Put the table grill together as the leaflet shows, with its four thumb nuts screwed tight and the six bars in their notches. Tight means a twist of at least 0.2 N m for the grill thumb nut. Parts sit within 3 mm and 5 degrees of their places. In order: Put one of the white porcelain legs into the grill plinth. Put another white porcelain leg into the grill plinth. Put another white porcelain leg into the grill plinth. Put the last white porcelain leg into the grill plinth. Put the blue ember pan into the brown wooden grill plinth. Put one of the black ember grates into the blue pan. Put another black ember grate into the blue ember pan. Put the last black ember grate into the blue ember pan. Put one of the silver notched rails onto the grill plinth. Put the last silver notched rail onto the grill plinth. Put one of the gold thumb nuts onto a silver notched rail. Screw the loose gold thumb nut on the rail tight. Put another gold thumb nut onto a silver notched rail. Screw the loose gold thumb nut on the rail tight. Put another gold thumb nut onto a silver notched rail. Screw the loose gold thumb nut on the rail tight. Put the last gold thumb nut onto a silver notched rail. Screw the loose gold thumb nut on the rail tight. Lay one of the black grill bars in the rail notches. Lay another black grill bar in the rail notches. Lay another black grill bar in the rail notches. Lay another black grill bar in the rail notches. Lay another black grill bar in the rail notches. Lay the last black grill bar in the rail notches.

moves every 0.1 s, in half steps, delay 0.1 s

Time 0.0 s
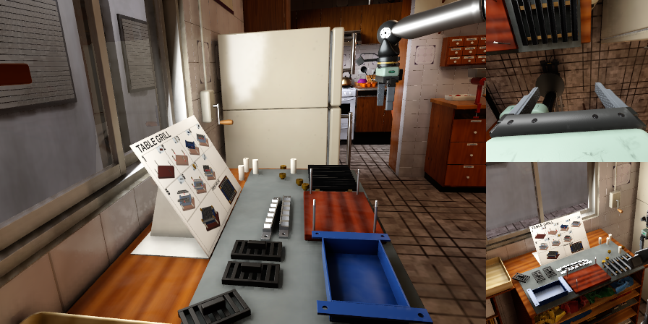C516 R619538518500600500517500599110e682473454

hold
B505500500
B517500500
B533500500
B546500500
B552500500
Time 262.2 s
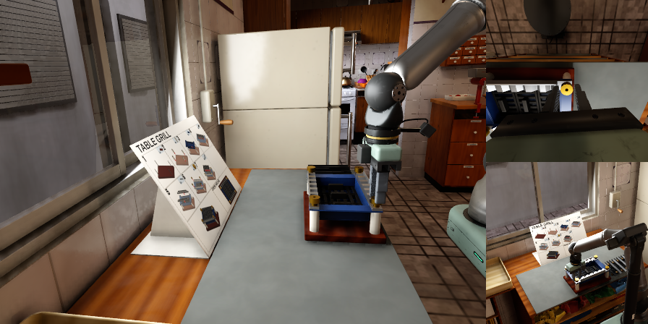C516 R572574411500600500492500400029e646472437

R500500500500500500485
R500500500500504500500
R500500500500516500500
R500500500500552500500
R500500500500588500500
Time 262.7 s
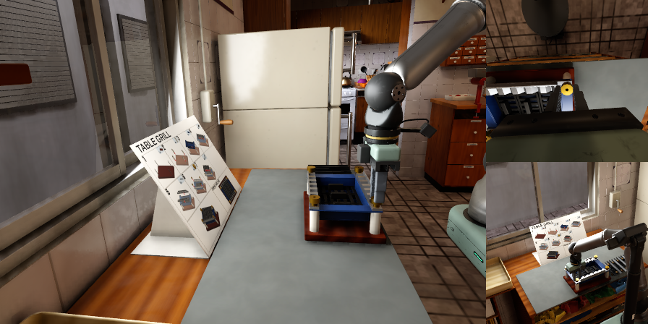C516 R572574411500600500481500402022e646472437

R500500500500604500500
R500500500500608500500
R500500500500608500500
R500500500502608500500
R500500500502608500500
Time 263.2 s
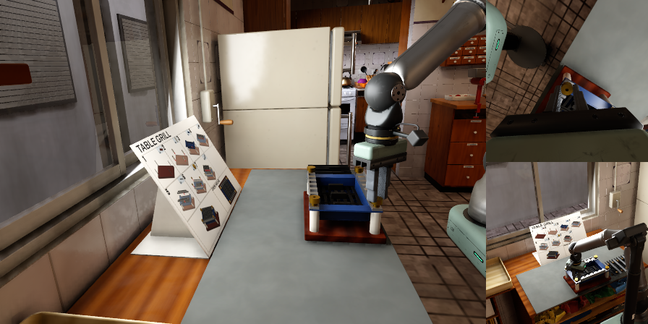C516 R572574411500600500407500463022e647471436

R500500500500608500500
R500500500500610500500
R500500500500610500500
R500500500500608500500
R500500500500608500500
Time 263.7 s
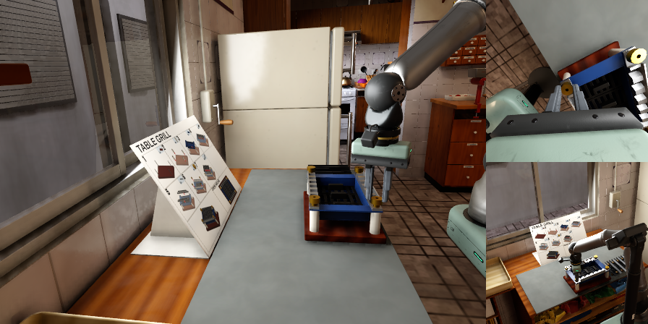C516 R572574411500600500422500562022e647471436

R500500500500608500500
R500500500500608500500
R500500500500608500500
R500500500500608500500
R500500500502610500500
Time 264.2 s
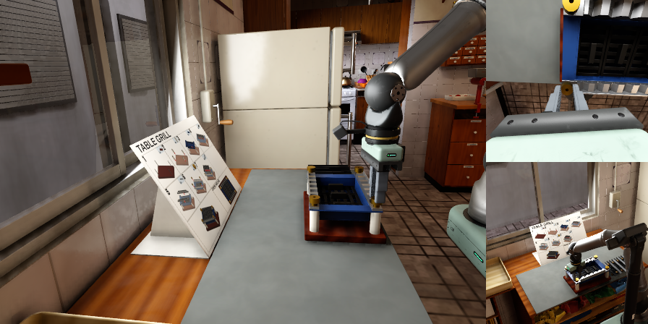C516 R572574411500600500514500599022e647471435

R500500500502608500500
R500500500500608500500
R500502500500608500500
R500502500500610500500
R500502500500602500500
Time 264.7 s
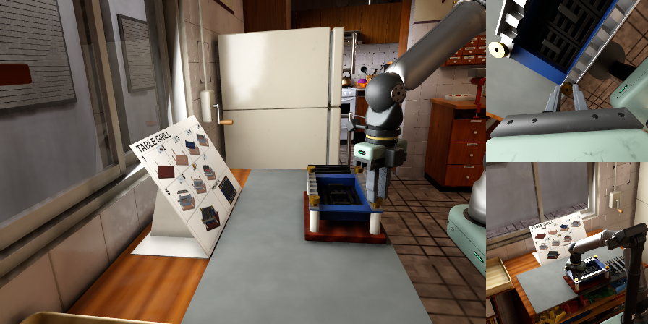C516 R572574411500600500593500538022e647471434

R500502500500564500500
hold
R500500500500506500500
hold
hold
R500500500500502500515
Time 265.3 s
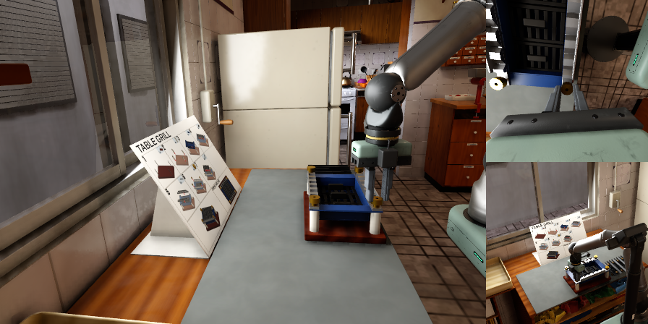C516 R572574411500600500600500500023e648471434

R500500500500502500509
hold
hold
R500498500
R500478500
R500458502500498500500
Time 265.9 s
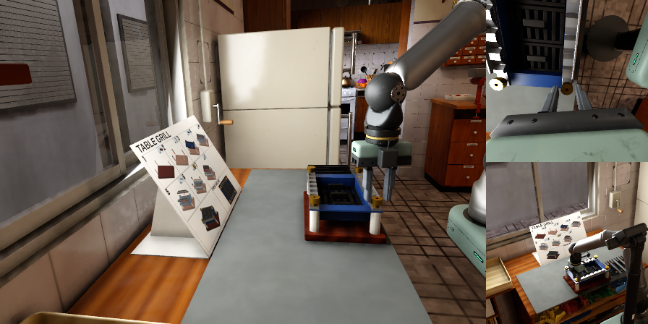C516 R572574411500600500600500500032e648471434

R499452514500492500500
R497458532500482500500
R495478558500468500500
R496500583500454498500
R495512597500446498500
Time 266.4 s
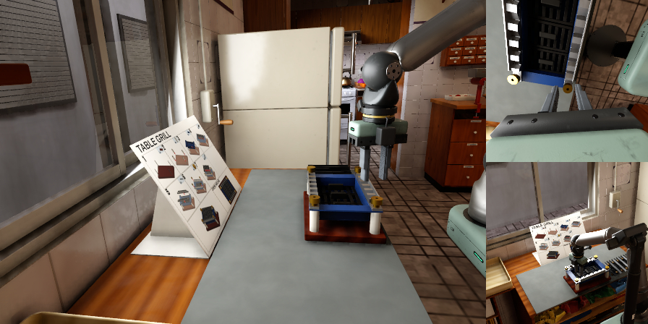C516 R571564418500600500599500514032e653470436

R494512603500442500500
R496512603500440500500
R496512603500440500500
R494512603500440500500
R493512605502440500500
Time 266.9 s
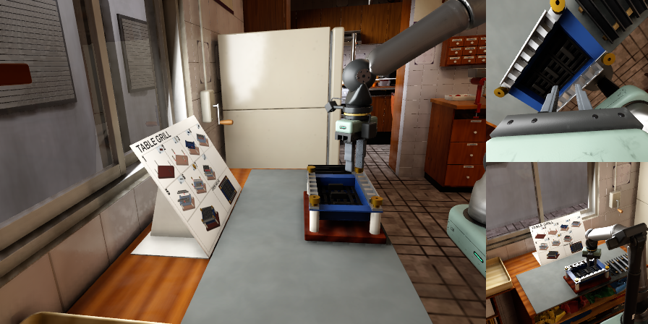C516 R570567447500600500577500564032e652471440

R493512605502442500500
R494512603500442500500
R496516593500446500500
R497522579502454500500
R497548552502470500500
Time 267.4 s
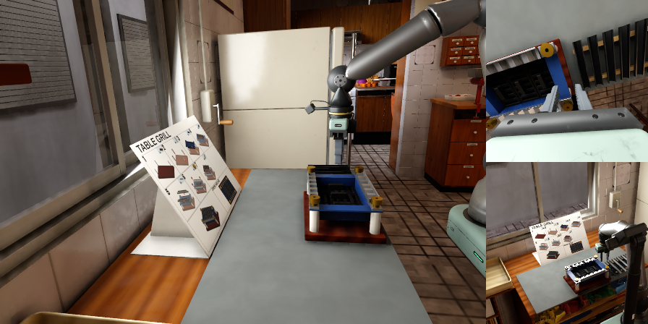C516 R568571475500600500532500595032e644472445

R498574528500484500500e461514526
R500572510500492500500
R502550502
R498524498
R500508500
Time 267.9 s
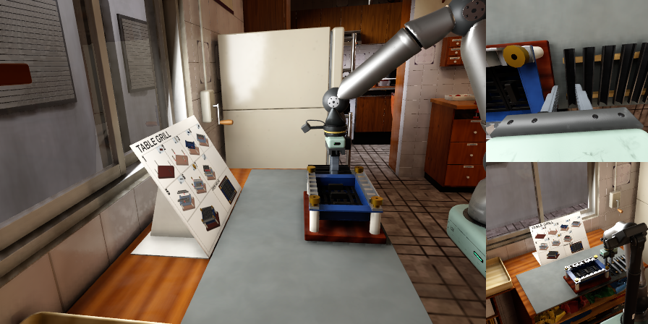C516 R568586483500600500516500599032e635476451

hold
hold
hold
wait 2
R500500500500500500477
hold
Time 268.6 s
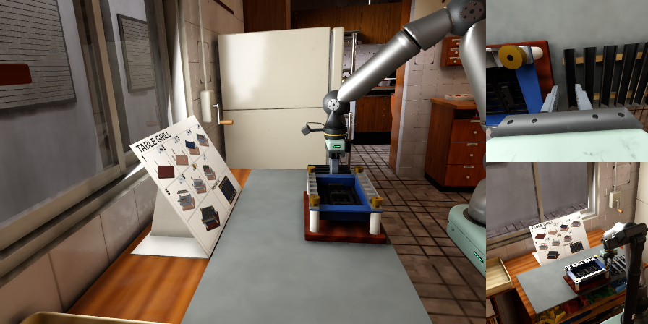C516 R568587483500600500516500599032e634476451

hold
hold
R500510498
R500528498
R500536498500502500500
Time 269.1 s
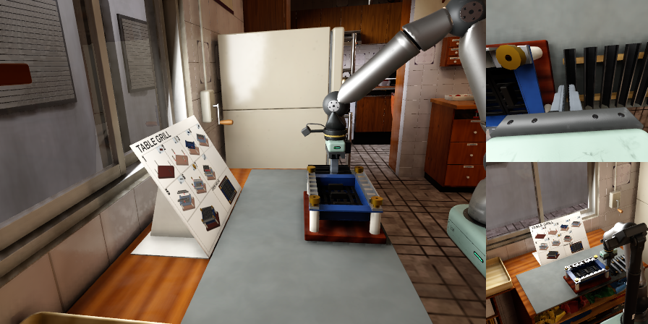C516 R568589483500600500516500599008e634476451

R500534500
R500524500
R500512500
hold
hold
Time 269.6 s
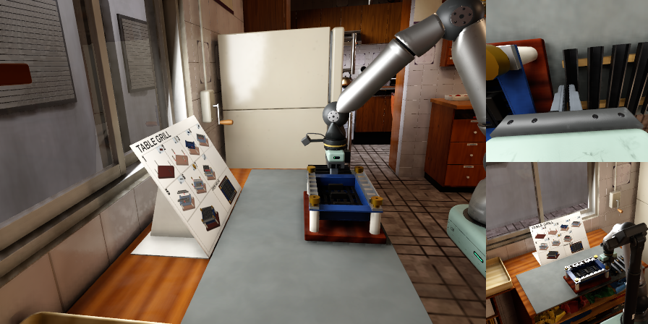C516 R568595483500600500517500599008e630478453

R500500500500500500492
hold
hold
hold
R500498500
R500482500
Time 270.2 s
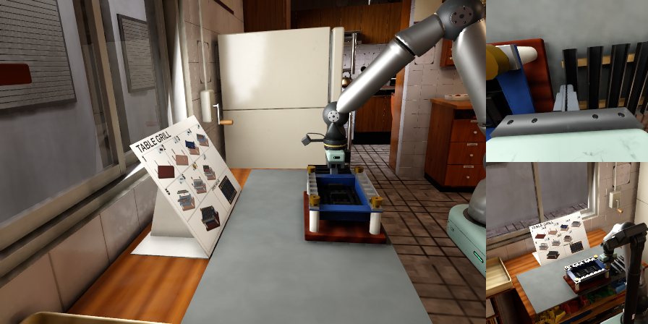C516 R568595483500600500517500599002e630478453

R500462500
R500442500
R500428500
R500430500
R500444500
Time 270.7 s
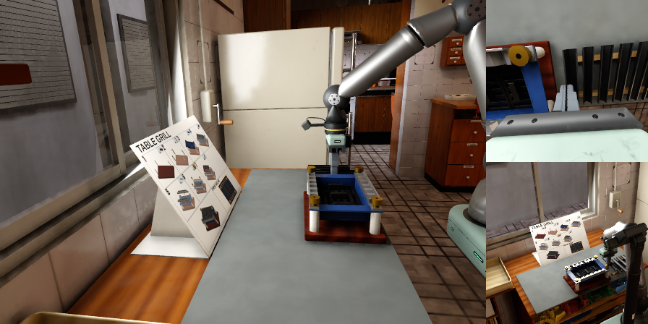C516 R568581483500600500517500599001e636475450

R500470500
hold
hold
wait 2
R498478500
R497456493
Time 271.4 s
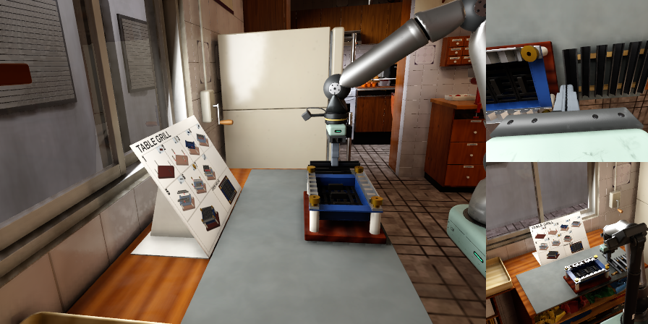C516 R568576483500600500517500599001e640474449

R495440474
R490438453
R486458425
R482482406
R480496397
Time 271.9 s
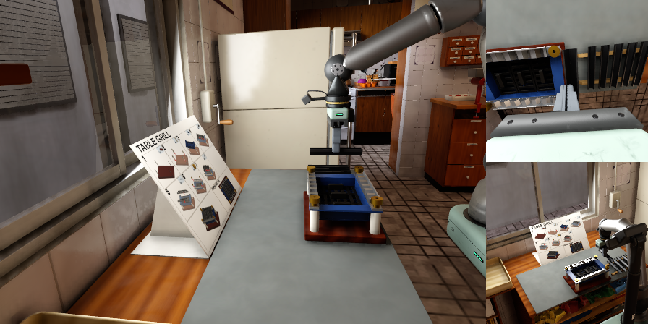C516 R566562472500600500517500599001e646472445

R480502395
R480504395
R480502397
R480502397
R482504398
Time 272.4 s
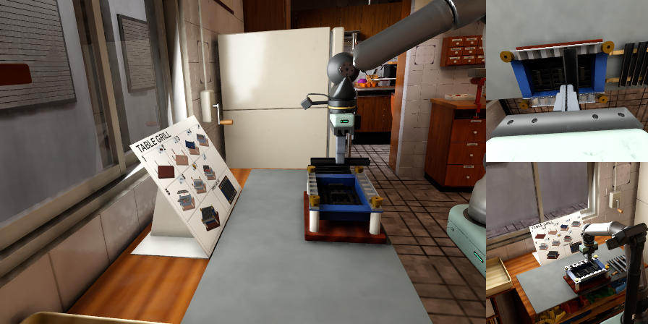C516 R560562443500600500517500599001e645472440

R484510406
R486514423
R490524453
R495532478
R499522494
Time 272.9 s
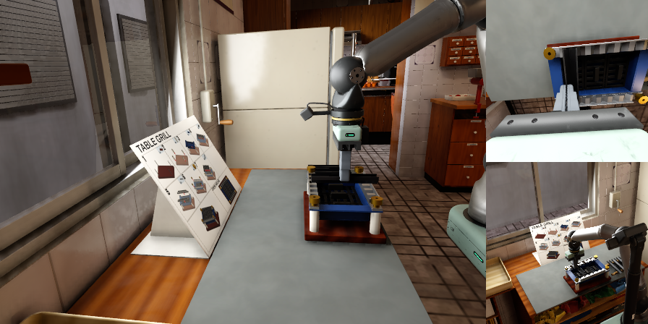C516 R556566421500600500517500599001e638474436

hold
hold
hold
hold
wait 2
R500508500
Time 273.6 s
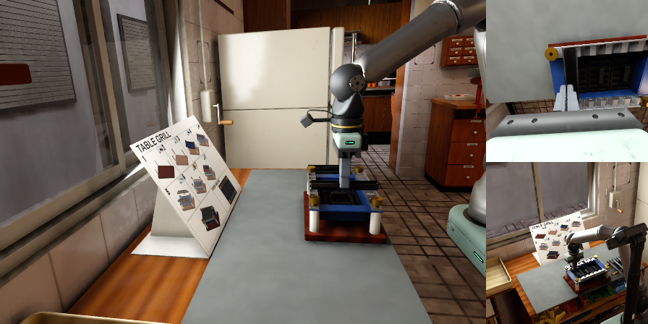C516 R556569420500600500517500599001e637474436

R500516502
R498518502
R500516500
R500518500
R500518500
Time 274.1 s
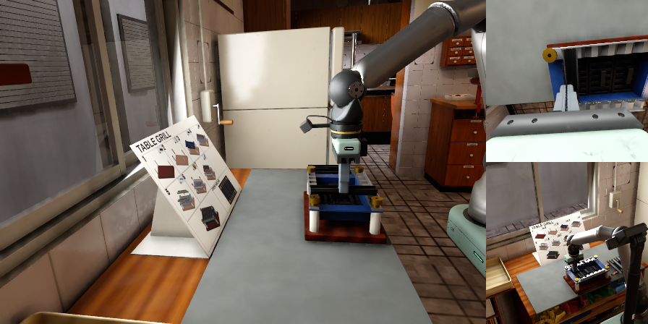C516 R556572420500600500517500599001e636475436

R500510500
hold
hold
hold
R500500500500500500514
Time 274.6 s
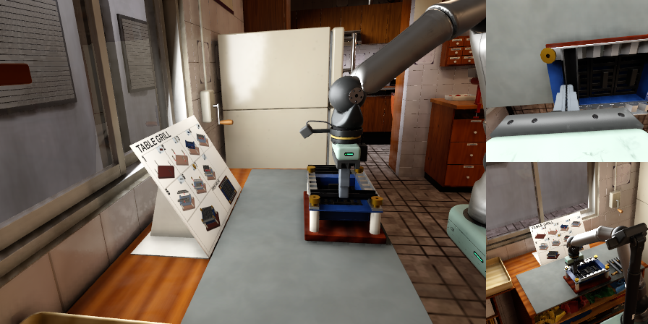C516 R556575420500600500517500599001e635475436

R500500500500500500508
hold
hold
R500488500
R500468500
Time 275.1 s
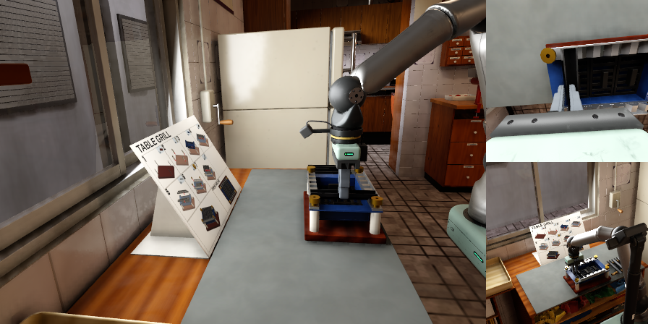C516 R556575420500600500517500599009e635475436

R502454509
R503450521
R508462545
R515490573
R518510594
